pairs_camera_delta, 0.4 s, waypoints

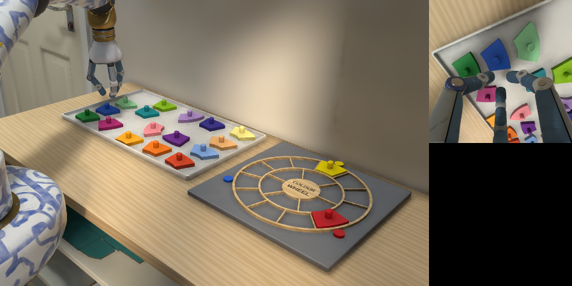R -295 -147 1333, 0 88 48, 100 3 -4, 22, tips 0 -19 146, 16 10 146, -16 10 146. Base. Camera 543, 3 -90 -44

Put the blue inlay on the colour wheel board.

position x=-16 y=+9 z=+24 rotation rx=+0.5 ry=-0.1 rz=+0.2 grip=+1 thumb thumb_x=+0 thumb_y=+1 thumb_z=+0 index index_x=+0 index_y=+0 index_z=+0 middle middle_x=-1 middle_y=+1 middle_z=+0 | base forward=+0 left=+0 turn_left=+0.0
